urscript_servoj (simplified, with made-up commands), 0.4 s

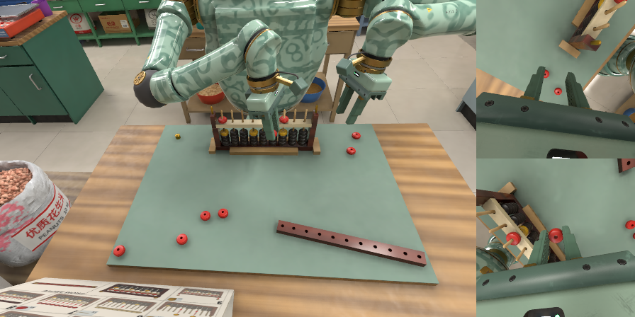R joints 75 11 -65 106 119 -134 65, 414 22 142, 7 16 -98, 94 -35 1, 23. L joints 95 64 -84 135 122 -99 32, 360 207 150, 7 -19 -98, -94 -34 0, 36. Torso joints 338. Base. Camera 902 6 563, -68 -11 -73, -8 99 -8
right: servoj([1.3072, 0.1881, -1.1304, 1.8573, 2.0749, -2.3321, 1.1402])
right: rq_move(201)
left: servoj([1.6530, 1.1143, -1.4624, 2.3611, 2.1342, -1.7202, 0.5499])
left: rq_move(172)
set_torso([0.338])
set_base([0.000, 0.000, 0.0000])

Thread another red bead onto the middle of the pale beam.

right: servoj([1.4817, 0.2600, -1.1880, 2.0935, 2.2866, -2.2827, 1.3720])
right: rq_move(254)
left: servoj([1.4471, 1.2108, -1.5060, 2.3193, 1.8826, -1.5792, 0.3502])
